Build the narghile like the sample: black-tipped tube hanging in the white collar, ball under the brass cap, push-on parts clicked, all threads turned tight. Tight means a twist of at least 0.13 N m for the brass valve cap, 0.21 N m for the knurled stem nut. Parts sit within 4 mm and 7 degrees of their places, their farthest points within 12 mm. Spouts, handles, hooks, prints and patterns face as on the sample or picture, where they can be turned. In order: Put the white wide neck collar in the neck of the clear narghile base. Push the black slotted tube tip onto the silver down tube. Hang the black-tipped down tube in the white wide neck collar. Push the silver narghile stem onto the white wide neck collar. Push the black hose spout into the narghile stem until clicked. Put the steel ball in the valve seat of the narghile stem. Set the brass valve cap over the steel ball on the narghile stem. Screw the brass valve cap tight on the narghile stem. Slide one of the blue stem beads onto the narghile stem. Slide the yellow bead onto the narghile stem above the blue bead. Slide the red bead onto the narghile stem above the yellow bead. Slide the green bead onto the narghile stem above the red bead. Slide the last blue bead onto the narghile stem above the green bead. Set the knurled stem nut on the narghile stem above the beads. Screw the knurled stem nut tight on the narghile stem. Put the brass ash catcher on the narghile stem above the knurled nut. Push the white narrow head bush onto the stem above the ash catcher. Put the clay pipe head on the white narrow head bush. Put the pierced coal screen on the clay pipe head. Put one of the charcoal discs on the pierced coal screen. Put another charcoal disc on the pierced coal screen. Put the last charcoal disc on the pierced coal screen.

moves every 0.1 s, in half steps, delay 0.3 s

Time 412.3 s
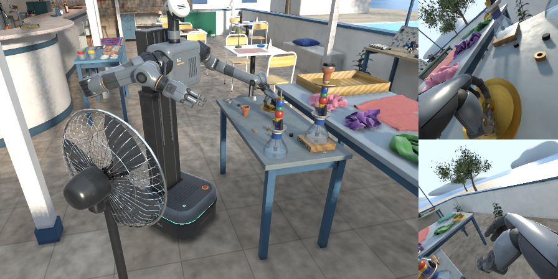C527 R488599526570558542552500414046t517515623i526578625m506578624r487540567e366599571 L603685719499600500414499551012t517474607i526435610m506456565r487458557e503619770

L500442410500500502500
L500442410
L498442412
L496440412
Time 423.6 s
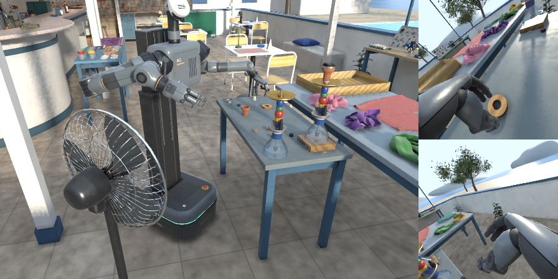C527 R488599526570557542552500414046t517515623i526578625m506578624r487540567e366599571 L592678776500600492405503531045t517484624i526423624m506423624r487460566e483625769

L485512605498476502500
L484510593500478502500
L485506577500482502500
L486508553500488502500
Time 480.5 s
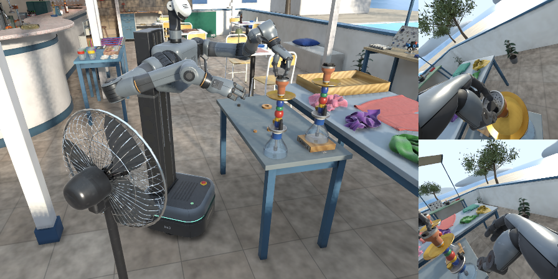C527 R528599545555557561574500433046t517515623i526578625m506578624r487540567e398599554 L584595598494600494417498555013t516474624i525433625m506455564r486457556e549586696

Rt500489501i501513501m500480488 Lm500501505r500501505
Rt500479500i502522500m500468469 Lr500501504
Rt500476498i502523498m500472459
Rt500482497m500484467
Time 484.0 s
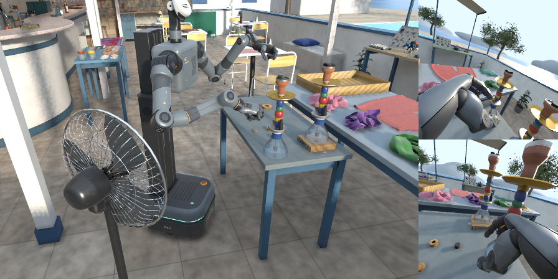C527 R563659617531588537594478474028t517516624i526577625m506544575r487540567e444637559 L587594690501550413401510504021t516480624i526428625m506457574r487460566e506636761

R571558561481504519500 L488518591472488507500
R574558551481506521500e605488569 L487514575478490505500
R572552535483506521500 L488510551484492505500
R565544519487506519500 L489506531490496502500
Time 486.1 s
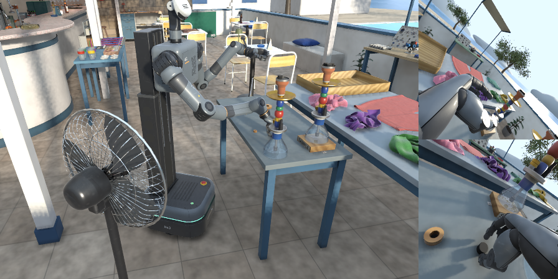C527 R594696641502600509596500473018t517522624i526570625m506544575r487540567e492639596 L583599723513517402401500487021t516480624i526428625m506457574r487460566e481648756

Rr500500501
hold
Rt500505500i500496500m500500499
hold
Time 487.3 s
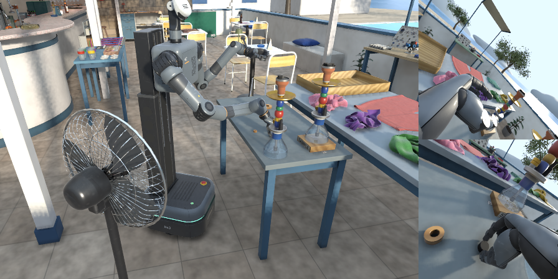C527 R594696641502600509596500473009t517528623i525565625m506544575r487540567e491639595 L583599723513517402401500487021t516480624i526428625m506457574r487460566e481648756

Rt501510497m500500497r500500497
Rt502510498i499490497m500500497r500500497
Rm500500497r500500497
Rm500500497r500500497
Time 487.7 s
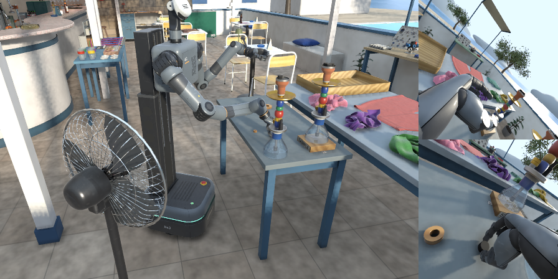C527 R594696641502600509596500473007t516530623i525563625m506544572r487540563e491639595 L583599723513517402401500487021t516480624i526428625m506457574r487460566e481648756

hold
R500490500m500500497r500501497
R500474500
R498450500500496502500m500500497
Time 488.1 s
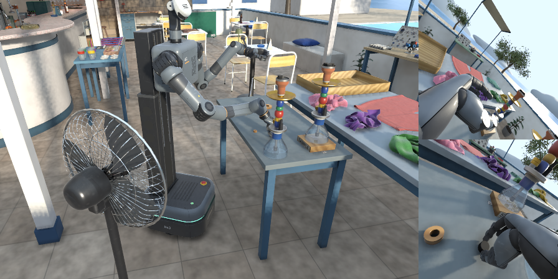C527 R594696641502600509596500473007t516530623i525563625m506544568r487540560e491639596 L583599723513517402401500487021t516480624i526428625m506457574r487460566e481648756

R496426500500492504500e511482473
R496408498500488504500t503510498m500501498r500501499e515474467
R494400496500484506500
R492394494502484506500
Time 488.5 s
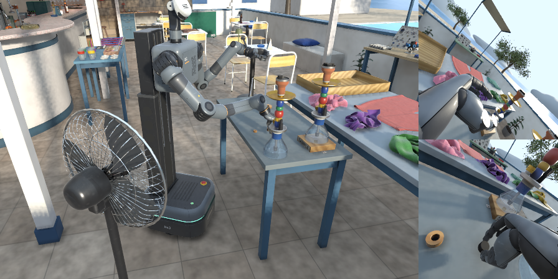C527 R593688641501600509597501475007t516530623i525563625m506544565r487541557e492639594 L583599723513517402401500487021t516480624i526428625m506457574r487460566e481648756

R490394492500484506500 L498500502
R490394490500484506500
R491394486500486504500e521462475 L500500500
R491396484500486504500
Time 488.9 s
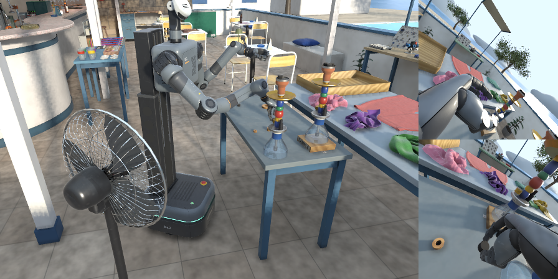C527 R591666640497599510599504486008t516530624i525563625m506545563r487542556e495633587 L583599723513517402401500487021t516480624i526428625m506457574r487460566e481648756

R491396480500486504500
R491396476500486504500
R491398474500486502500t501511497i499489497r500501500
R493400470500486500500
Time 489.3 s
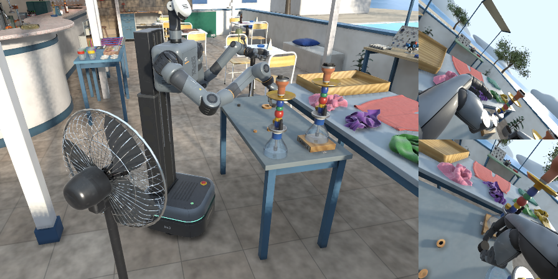C527 R589643637493599509600507497008t516530624i525563625m506545563r487542556e499625582 L583599723513517402401500487021t516480624i526428625m506457574r487460566e481648756

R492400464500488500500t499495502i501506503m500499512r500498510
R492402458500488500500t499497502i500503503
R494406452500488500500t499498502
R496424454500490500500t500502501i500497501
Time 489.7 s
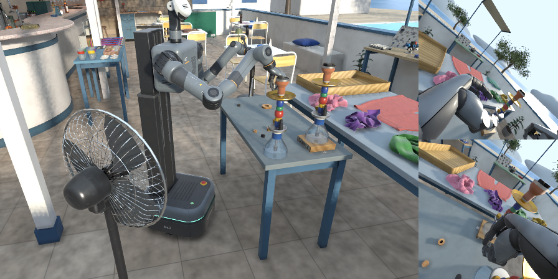C527 R587623632492599508599508507000t518540621i524553622m506545563r486543556e502617578 L583599723513517402401500487021t516480624i526428625m506457574r487460566e481648756

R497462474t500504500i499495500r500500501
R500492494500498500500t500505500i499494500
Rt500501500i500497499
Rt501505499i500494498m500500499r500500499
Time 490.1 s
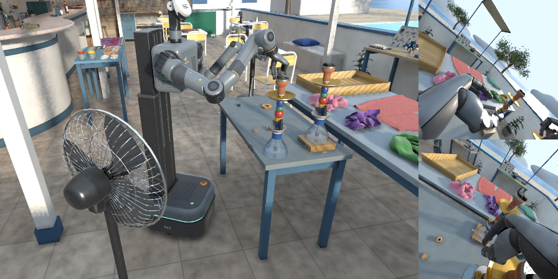C527 R585603623491599507599507515000t517537623i524556625m506544575r487540566e505608574 L583599723513517402401500487021t516480624i526428625m506457574r487460566e481648756

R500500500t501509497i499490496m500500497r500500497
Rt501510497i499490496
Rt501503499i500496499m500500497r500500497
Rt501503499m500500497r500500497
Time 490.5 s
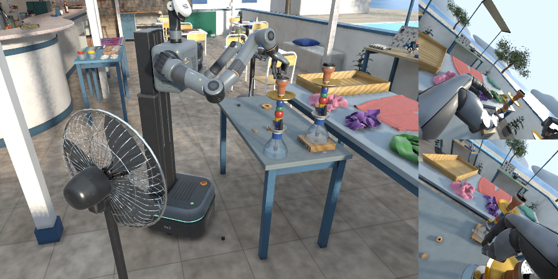C527 R585602622491599507598507516000t517540623i524552625m506544575r487540566e505607574 L583599723513517402401500487021t516480624i526428625m506457574r487460566e481648756

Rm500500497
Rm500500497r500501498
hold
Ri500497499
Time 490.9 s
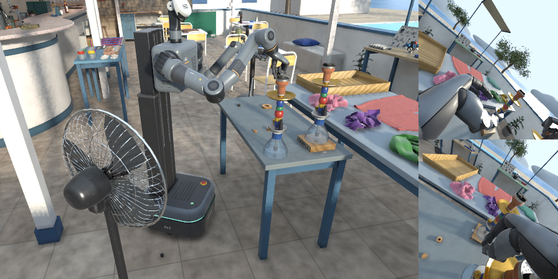C527 R585602622491599507598507516000t516541623i524551625m506544571r487540563e505607574 L583599723513517402401500487021t516480624i526428625m506457574r487460566e481648756

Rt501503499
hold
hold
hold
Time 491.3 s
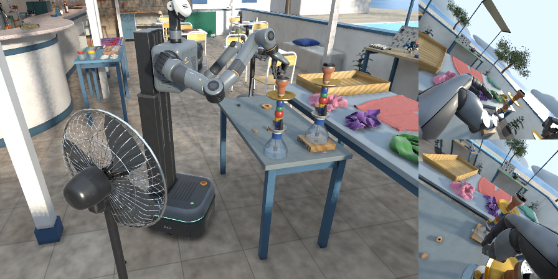C527 R585602622491599507598507516000t516540623i524551625m506544568r487541561e505607574 L583599723513517402401500487021t516480624i526428625m506457574r487460566e481648756

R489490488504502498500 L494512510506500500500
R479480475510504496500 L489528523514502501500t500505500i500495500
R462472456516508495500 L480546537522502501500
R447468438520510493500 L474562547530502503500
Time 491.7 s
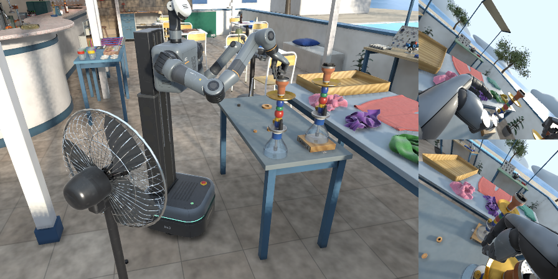C527 R585602622492599508598507516000t516540623i524551625m506544568r487541561e505607574 L583599723513518402401500487021t516480624i526428625m506457574r487460566e481648756

R439472427524512493500 L470572555534504502500
R432480421526512493500 L469576559536504502500
R430490417526514495500e422540454 L471578559538504502500
R430500417524514495500e410534452 L471578559538504504500
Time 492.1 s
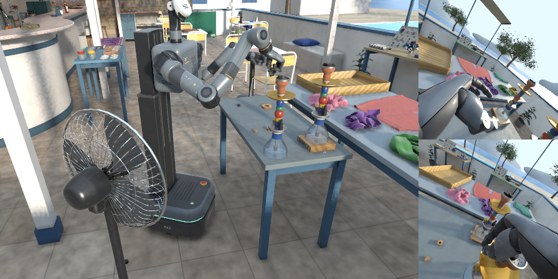C527 R576596611498598521599500510000t516540623i524551625m506544568r487541561e498612568 L579612732512536407401501488028t516484624i526423625m506457574r487460566e476647759

R432508417524512497500e410540466 L469578557538504504500
R432516417526512497500e415550488 L469580557538504502500
R436524417526514497500e420556502 L471580559536504502500
R438532419524514499500e424554511 L471580557536504502500
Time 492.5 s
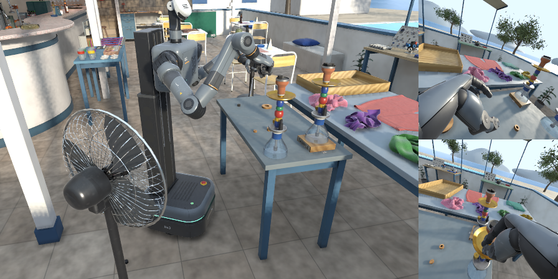C527 R561594594506592538600494499000t516540623i524551625m506544568r487541561e481621558 L572630746508560420400502492028t516484624i526423625m506457574r487460566e467644762

R440540419524512499500 L471582557538502502500
R442544419526512499500 L470580555538502502500
R446550420526512501500 L470582555538504504500
R450554422526512501500 L470584553538504504500
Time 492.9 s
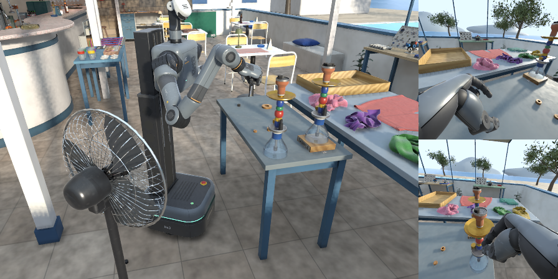C527 R547600577513583554599492488000t516540623i524551625m506544568r487541561e463632558 L565648759505580440400503495028t516484624i526423625m506457574r487460566e458642764

R454560424524510501500 L472584551536504502500
R457562426524510501500 L472584549536502502500
R463558436522508501500 L476576541534502502500
R474550449518508501500 L479566529528502501500
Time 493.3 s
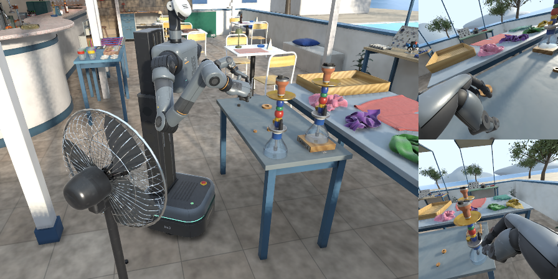C527 R536610560520570568597495477000t516540623i524551625m506544568r487541561e449642564 L559667772502594465400501499028t516484624i526423625m506457574r487460566e451640763

R484536465512506501500 L487550517520502501500
R491524478508502502500 L494534504512502501500
R496512490 L498516500506500500500
L500504500
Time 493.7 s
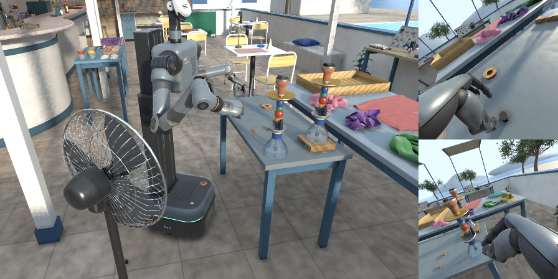C527 R529622547524559577596499471000t516540623i524551625m506544568r487541561e442646569 L554683781500599487400500501028t516484624i526423625m506457574r487460566e446639760

Ri500498499
hold
hold
hold
L500516494t501495500i500503500
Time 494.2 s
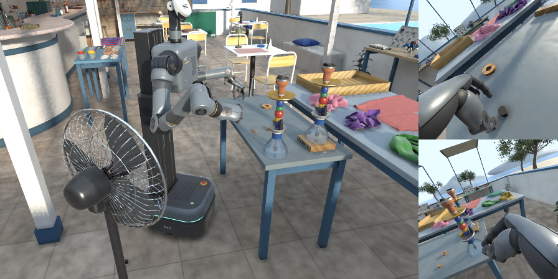C527 R528624545524557578596500471000t516540623i524551625m506544568r487541561e441646570 L553687782500600491400500501028t516484624i526423625m506457574r487460566e445640759

L501532488t501496500
L501540486t501492499i500507499m500500499r500500499
L502538490t500496500i500505500m500500501r500500501
L500532494t500498500m500499500r500500501
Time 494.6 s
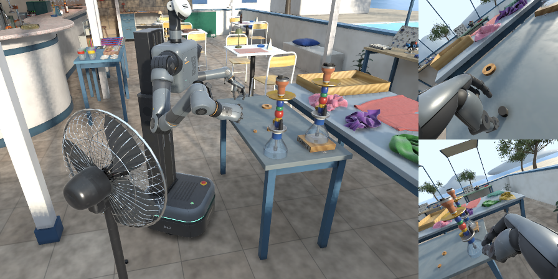C527 R528624545524557578596500471000t516540623i524551625m506544568r487541561e441646569 L553688781500600491400500501027t516484624i526423625m506457574r487460566e445640758

L500526498t500495499i500506499m500500499r500500499
L500514500t500501500i500501500m500499500r500500499
L500504500t500497500i500505499
Lt500501501i500498501m500500501r500500501
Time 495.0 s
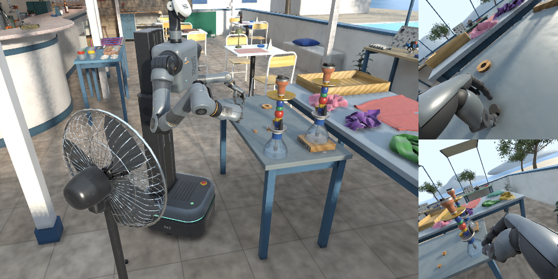C527 R528624545524557578596500471000t516540623i524551625m506544568r487541561e441646569 L554696779500600491400500501018t517478623i526429625m506457575r487460567e445642756

hold
hold
Li500499500
L500500502
hold
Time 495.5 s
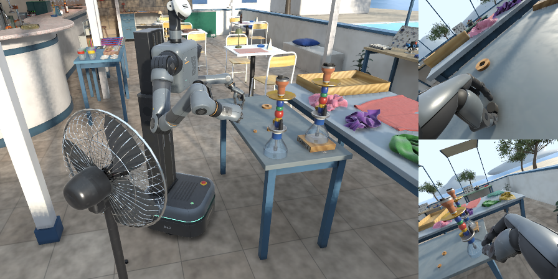C527 R528624545524557578596500471000t516540623i524551625m506544568r487541561e441646569 L554698779500600491400500501016t517476624i526431625m506456575r487460567e446643755

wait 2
Lt500494500i500506500
hold
Ri500497499 Lt500494500i500506500
Lt500495500i500506500
Lt500497499i500504499
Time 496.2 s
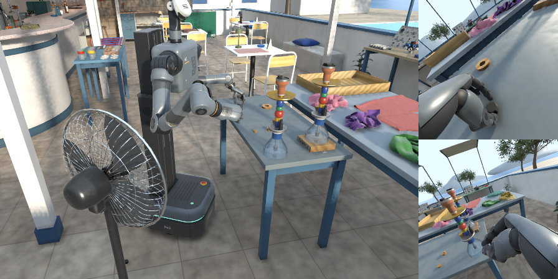C527 R528624545524557578596500471000t516540623i524551625m506544568r487541561e441646569 L554698779500600491400500501015t517476624i525431625m506456575r487460567e446643756

Lt500493498i499507498m500500498r500500498
Lt501489497i499511496m500500497r500500497
hold
Lt502488497i499512496m500500497r500500497
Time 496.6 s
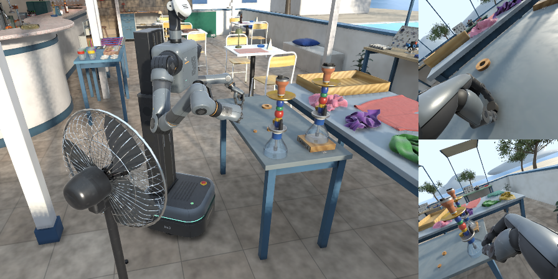C527 R528624545524557578596500471000t516540623i524551625m506544568r487541561e441646569 L554698779500600491400500501009t517472624i525436626m506456575r487460567e446643756

Lt503488497m500500497r500500497
Lm500500497
Lm500500497r500500497
hold
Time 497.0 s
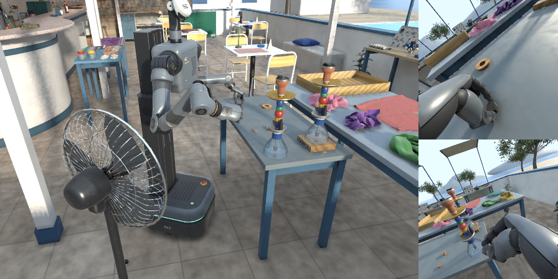C527 R528624545524557578596500471000t516540623i524551625m506544568r487541561e441646569 L554698779500600491400500501007t515471624i525437625m506456572r487460564e446643756

L500490500t503490498i499510497m500500497r500500497
L500474500i499509497m500500497r500499497
L507456486500504500500t503491498m500500497
L520444459500510500500i499508498m500500497
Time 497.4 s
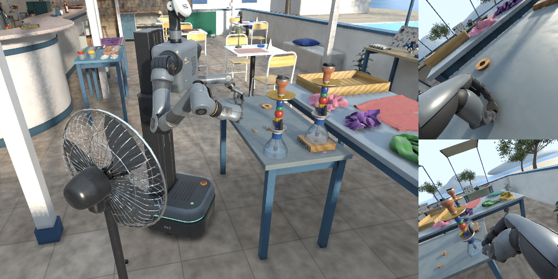C527 R528624545524557578596500471000t516540623i524551625m506544568r487541561e441646569 L554698779500600491400500501007t516471624i525437625m506456568r487460560e446643756

L533440434500512500500t502492498m500499498r500499499
L538442420500514502500
L538444414500516502500m500499500r500499500
L538446412500516500500m500500501
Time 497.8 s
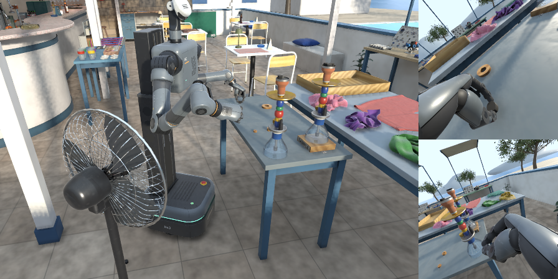C527 R528624545524557578596500471000t516540623i524551625m506544568r487541561e441646569 L556689775500600491400501504008t516471624i525437625m506456565r487459557e446642757

L536446410498516500500e544512504
Re506504506 L534446410498516500500
L534448410500516500500
L532448408500516500500
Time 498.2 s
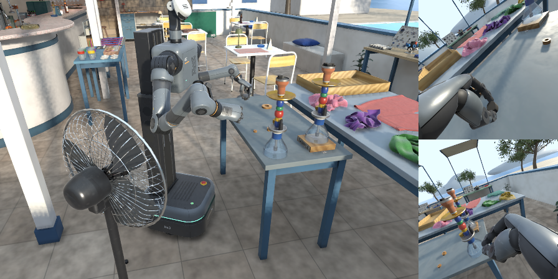C527 R528624545524557578596500471000t516540623i524551625m506544568r487541561e441646569 L564677757499600492401500516008t516471624i525437625m506455564r487458557e453643760

L530446409498516500500
L528446409498516500500
L528446409500516500500
L528446409500516500500
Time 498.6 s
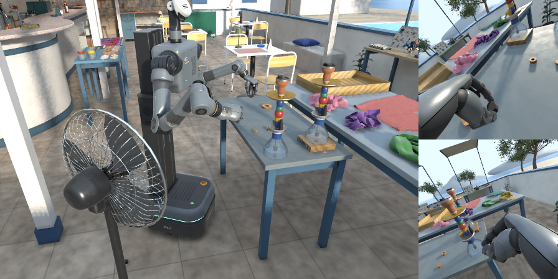C527 R528624545524558578596500471000t516540623i524551625m506544568r487541561e442647570 L570666739498600492403500526008t516471624i525437625m506455564r487458557e465645761

L526446409498516500500
L524446407498516500500
L522446407498516500500
L522446409498516500500
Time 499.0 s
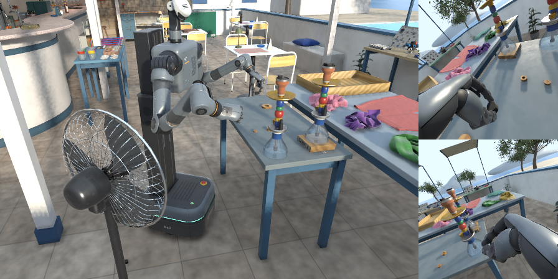C527 R528624545524558578596500471000t516540623i524551625m506544568r487541561e442647570 L577653717496600492408499539008t516471624i525437625m506455564r487458557e482645761

L522444409498516500500
L522444407500516498500e588480452
L522444407500516498500
L520444407498516500500
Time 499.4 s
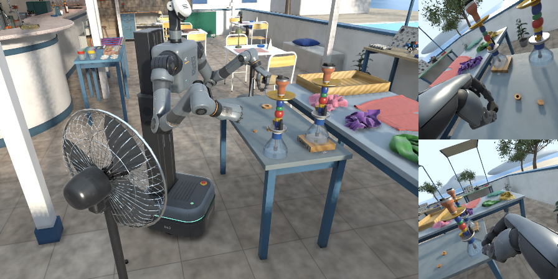C527 R528624545524558578596500471000t516540623i524551625m506544568r487541561e442647570 L582641696495600492413499550008t516471624i525437625m506455564r487458557e502642757

L518444407498516500500
Rt501502499 L518444407498516500500
L516444407498516500500
L516446407498516500500
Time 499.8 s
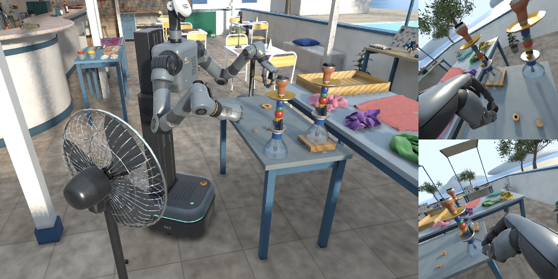C527 R528624545524558578596500471000t516540623i524551625m506544568r487541561e442647570 L586628676494600493420500560008t516471624i525437625m506455564r487458557e521636745

L516444407498516498500
Rt500503499 L516444407498516498500
L516444407500516498500
L516444407500516500500
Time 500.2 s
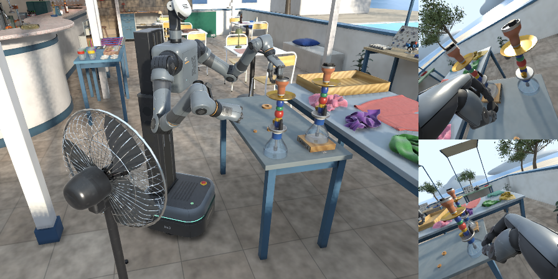C527 R528624545524558578596500471000t516540623i524551625m506544568r487541561e442647570 L590616655493600494428499570008t516471624i525437625m506455564r487458557e536627731

L516446405498516500500
L516446405498518498500
L514446407498516498500
L514446405498516500500
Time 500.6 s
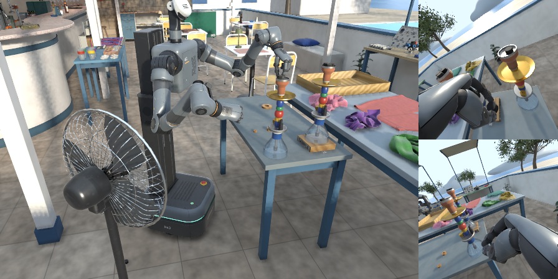C527 R528624545524558578596500471000t516540623i524551625m506544568r487541561e442647570 L593604634492600495437499578008t516471624i525437625m506455564r487458557e545613715

L512454409498516500500
Rt501503499 L508460420498514498500
L503472438498510498500t503492498r500500501
L498486458498506498500
